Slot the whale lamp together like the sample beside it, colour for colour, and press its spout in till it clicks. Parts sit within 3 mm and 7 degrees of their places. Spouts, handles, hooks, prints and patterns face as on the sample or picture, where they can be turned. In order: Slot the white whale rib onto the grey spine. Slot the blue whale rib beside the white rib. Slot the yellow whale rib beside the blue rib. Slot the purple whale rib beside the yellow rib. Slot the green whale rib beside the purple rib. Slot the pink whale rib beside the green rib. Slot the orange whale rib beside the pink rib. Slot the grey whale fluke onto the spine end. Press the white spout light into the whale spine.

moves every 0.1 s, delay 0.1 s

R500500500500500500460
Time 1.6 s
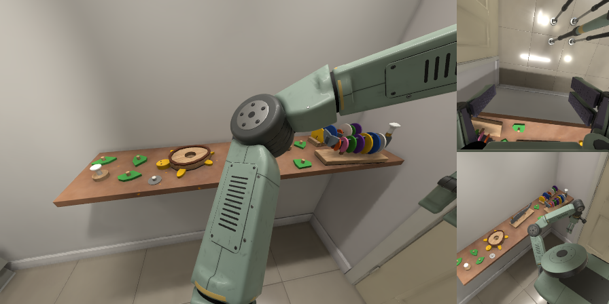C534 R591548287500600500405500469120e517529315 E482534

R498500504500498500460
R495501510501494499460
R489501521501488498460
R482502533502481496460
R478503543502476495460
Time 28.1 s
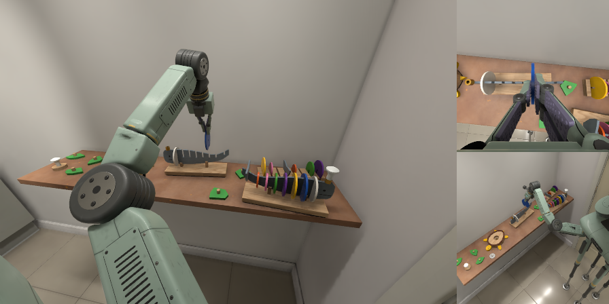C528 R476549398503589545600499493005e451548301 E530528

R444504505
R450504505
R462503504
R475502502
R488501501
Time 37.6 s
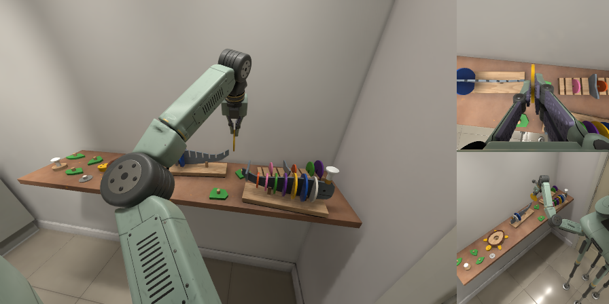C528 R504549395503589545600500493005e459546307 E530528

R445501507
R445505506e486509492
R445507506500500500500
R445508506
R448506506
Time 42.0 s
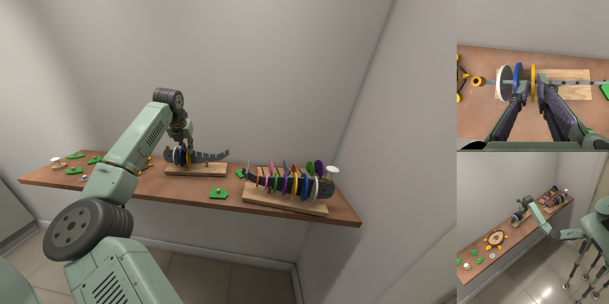C528 R456572400502589545600501494016e439563295 E530528

R519471499
R535476497
R548490495e510496511
R555503495e508502511
R557506496500500499500
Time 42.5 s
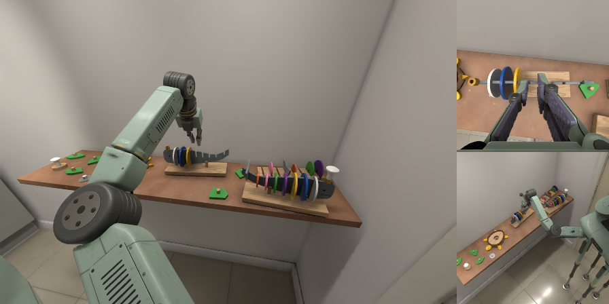C528 R469562399502589546600501494016e444557299 E530528

R557506495
R557505494
R557505495
R557505495
R556505495
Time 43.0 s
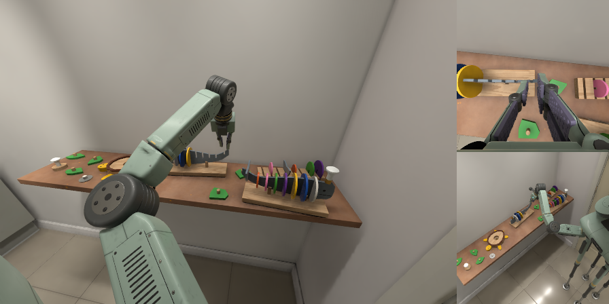C528 R500565396502589546600501494016e451556306 E530528

R555505495
R558506495
R557505495e531498519
R556505495
R556506495
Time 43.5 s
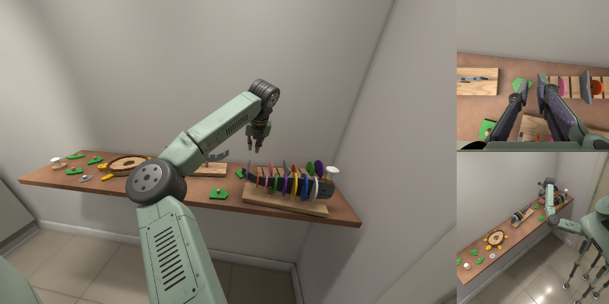C528 R530568393502589546600501494016e465553315 E530528

R557505495
R557505494
R558505494
R557505495
R557505495
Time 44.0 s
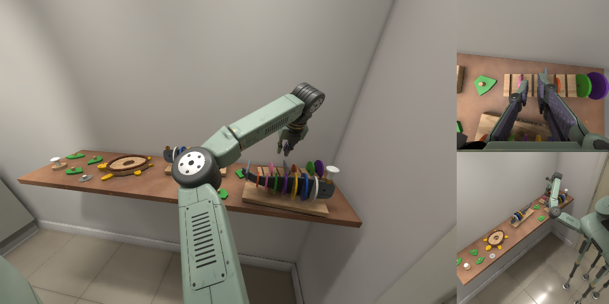C528 R560571391502589545600501494016e486550323 E530528

R558505495
R557505495
R553505495
R545504495
R533503496
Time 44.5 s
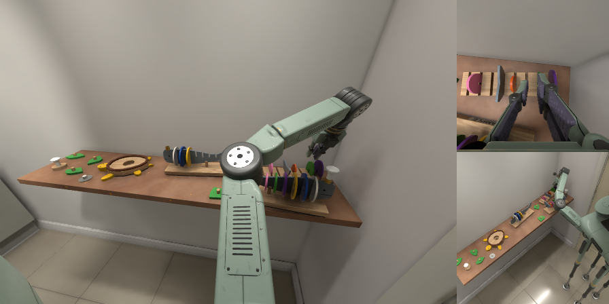C528 R590573388502589545600501494016e511549325 E530528

R519502499500500499500
hold
hold
R499500500
hold
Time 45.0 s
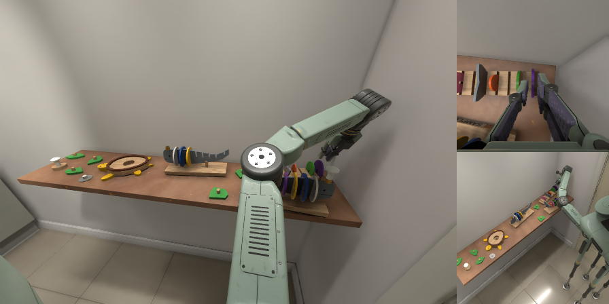C528 R600574387503589545600500494016e520549325 E530528

R500504500
R500511500
R500516500
R500517500
R500513500
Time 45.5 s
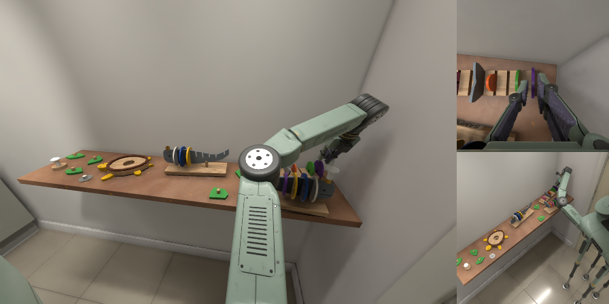C528 R600578387503589545600500494016e519551326 E530528

R500507500
hold
hold
R500500500500500500484
hold
hold
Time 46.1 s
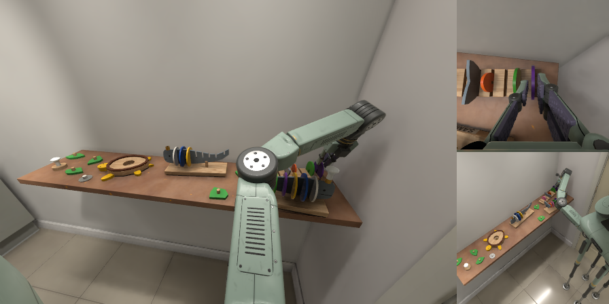C528 R600582387503589545600500494016e518553326 E530528

hold
hold
hold
hold
hold
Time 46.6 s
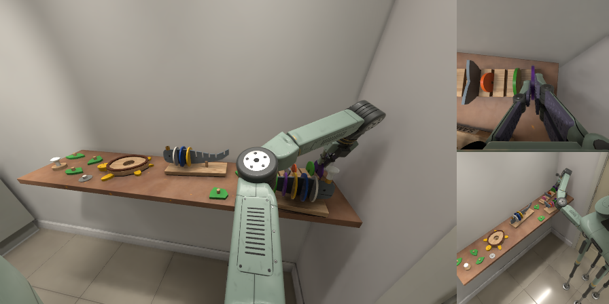C528 R600582387503589545600500494006e518553326 E530528

hold
hold
R500492500
R500482500
R499469499
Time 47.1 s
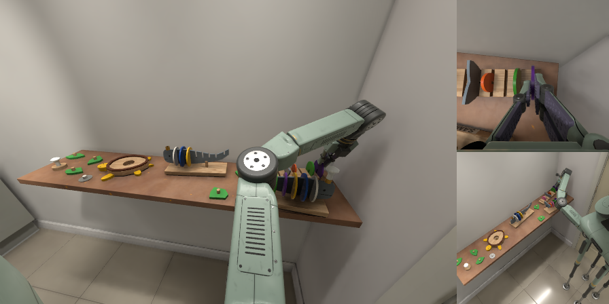C528 R600581387503589545600500494005e518552326 E530528

R496459500
R485457501
R472462503
R458474505e469492499
R450486505
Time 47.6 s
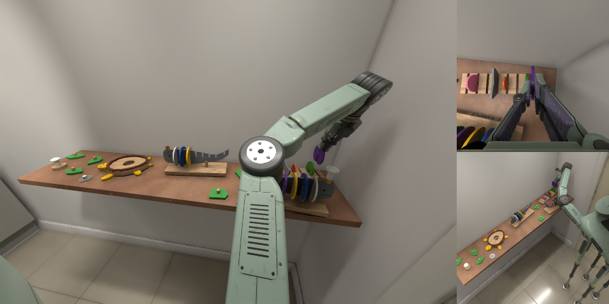C528 R594562387503589545600500494005e518543322 E530528

R447493505
R447494505
R446494505
R446495505
R446495505
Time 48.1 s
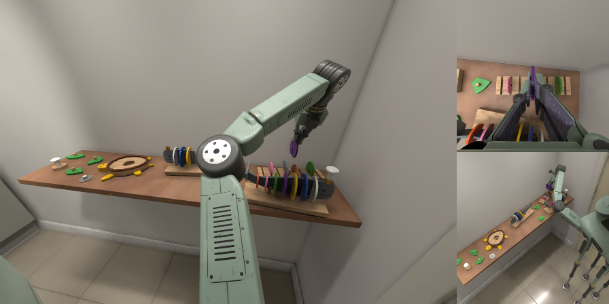C528 R566556390503589546600500494005e495543321 E530528

R447494505
R447493504
R448494504e469505490
R447494505e471506489
R447494506e473505488
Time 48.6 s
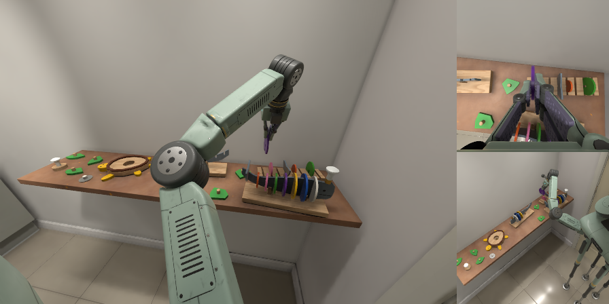C528 R537553393503589545600500494005e475545316 E530528

R447494505
R448495505
R446496505
R446498505
R446500505
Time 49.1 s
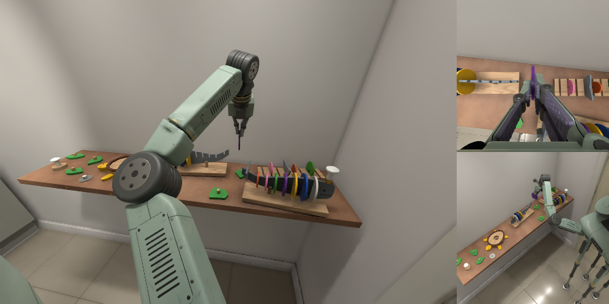C528 R509550395503589545600500494005e461547309 E530528

R447501505
R446503505
R447505504
R448507504
R451506504
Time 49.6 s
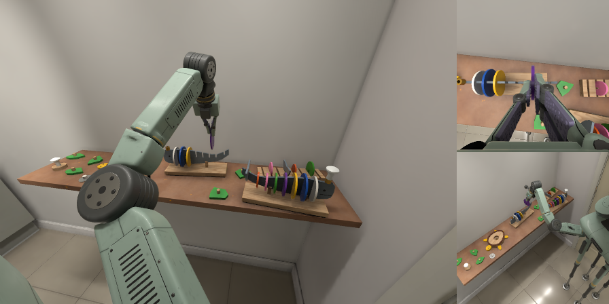C528 R480551398503589545600499494005e451550302 E530528

R464504504
R477503503
R490502501
hold
hold
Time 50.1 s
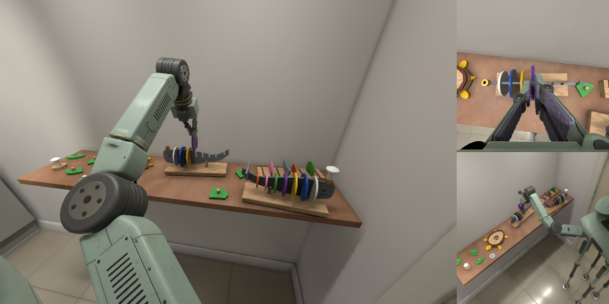C528 R463553399503589545600500494005e447551300 E530528

hold
R500504500
R500509501
R500516501
R500521500
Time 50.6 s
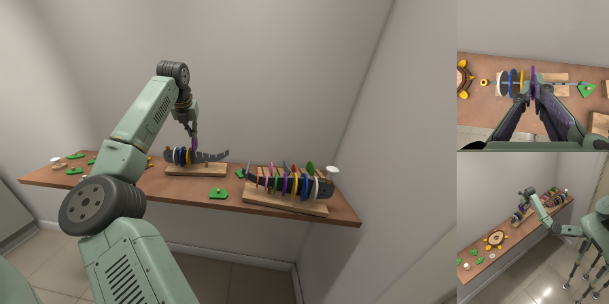C528 R463556400503589545600500494005e447552299 E530528

R500518500e493514499
R500515500e495512501
R500510500
R500506500
R500503500
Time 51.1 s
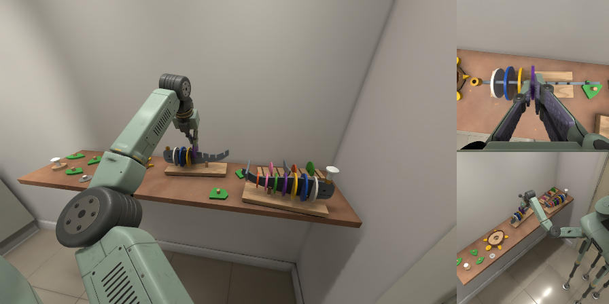C528 R463564400503589546600500494005e443559299 E530528

hold
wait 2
R500502500
R500504500
R500505500
R499506500
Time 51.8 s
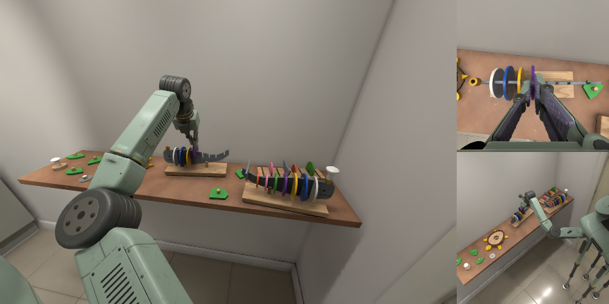C528 R464564400503589546600500494005e443559298 E530528

R500509500
R500512500
R500517500499500501500
R500519500
R499518500
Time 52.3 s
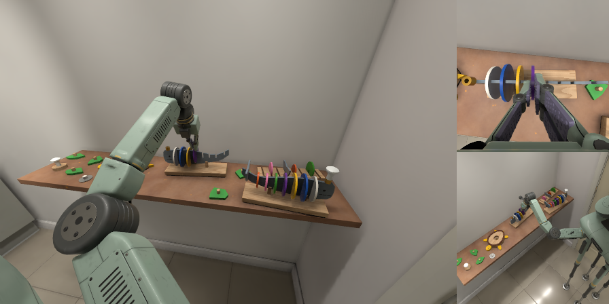C528 R464569400502589546600500494005e441562298 E530528

R499513500498500500500
R499507500
hold
R500503500499500500500
R500501500
hold
R500501500500500500500
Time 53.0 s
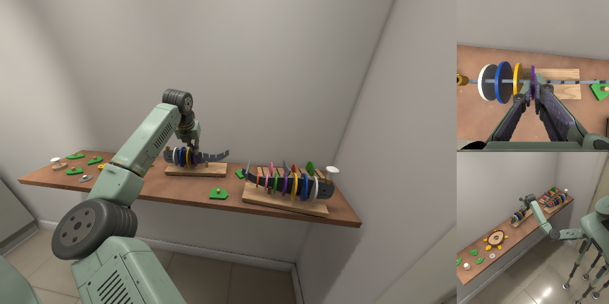C528 R464574400502589545600500494005e440565297 E530528

hold
hold
R500501500499500500510
hold
hold
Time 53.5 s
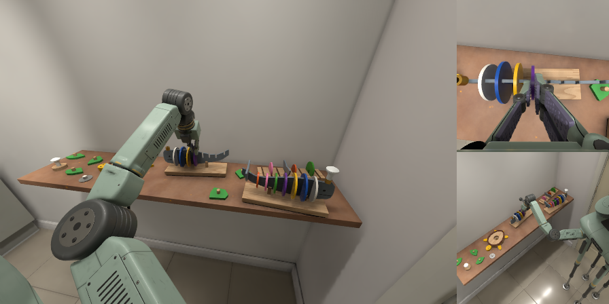C528 R463574400502589546600500494007e440565297 E530528

hold
R501499501
R500491501
R503484500
R515478498
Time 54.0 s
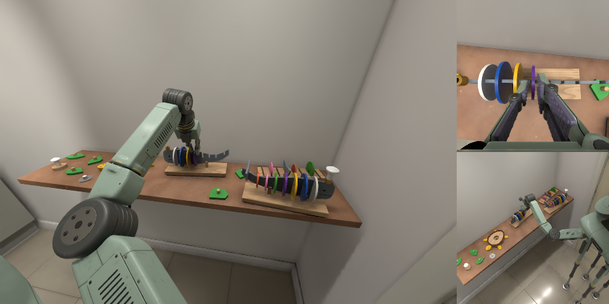C528 R464573400503589545600500494016e440564297 E530528

R530479497
R544487496
R551499495
R554504495
R555505495
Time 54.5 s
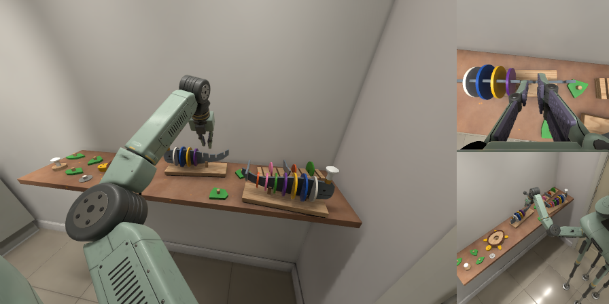C528 R481565398502589545600500494016e446558301 E530528

R554504495e516500515
R554505495
R555506495
R555505495
R555505495
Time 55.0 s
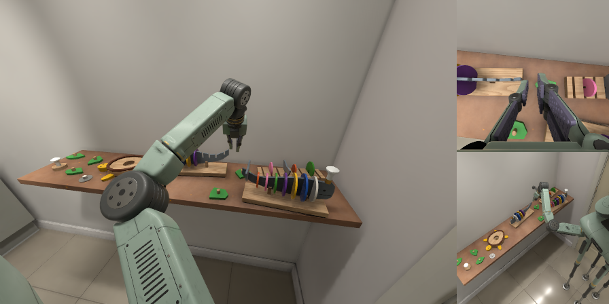C528 R510568395502589545600501494016e455557309 E530528

R554505495
R554506495
R554506495
R555506495
R554506495e535500515
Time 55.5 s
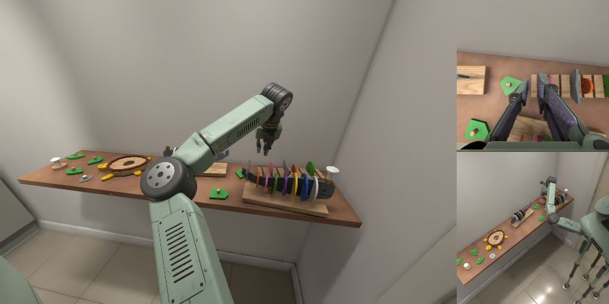C528 R539571392502589545600501494016e470554318 E530528

R553506495
R554506495
R555505495
R554506495
R553506495
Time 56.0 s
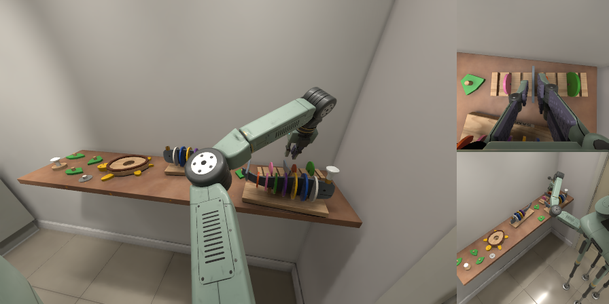C528 R568574390502589545600501494016e492552325 E530528

R549505495
R538504496
R524502498501500499500
R510501500
R503500500
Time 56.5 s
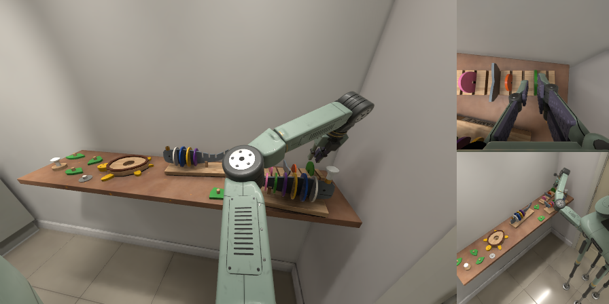C528 R591576387502589545600500494016e511551326 E530528

hold
hold
R500508500
R500515500
R499518500
R500516500
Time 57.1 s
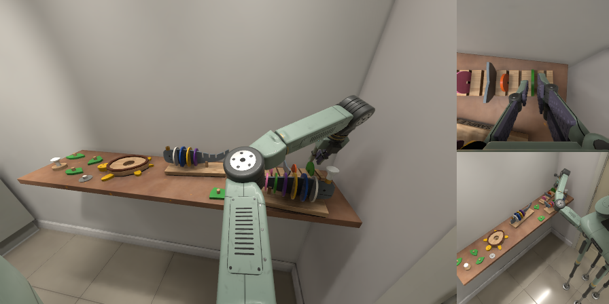C528 R592579387503589545600500494016e511553327 E530528

R500511500
hold
hold
R500499500500500500484
hold
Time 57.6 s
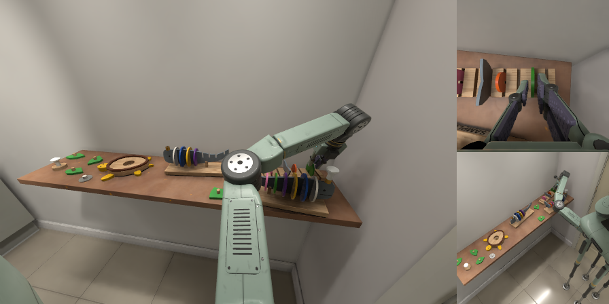C528 R592584387503589545600500494016e509555328 E530528

hold
hold
hold
hold
hold
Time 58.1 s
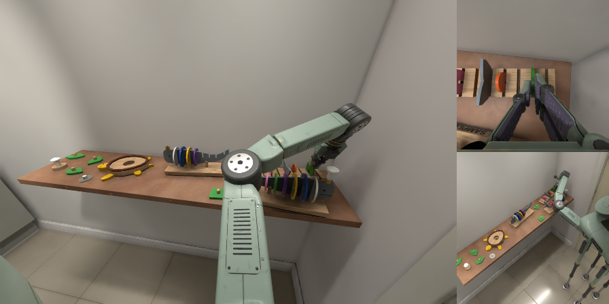C528 R592584387503589545600500494006e509555328 E530528

hold
hold
hold
R499492500
R499481500
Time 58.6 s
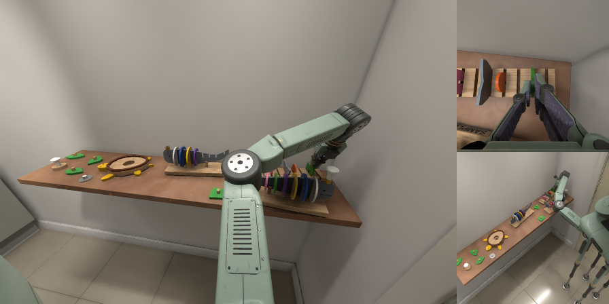C528 R592584387503589545600500494006e509555328 E530528

R499467500
R495457500
R479461501
R462472504e474492496
R450481506
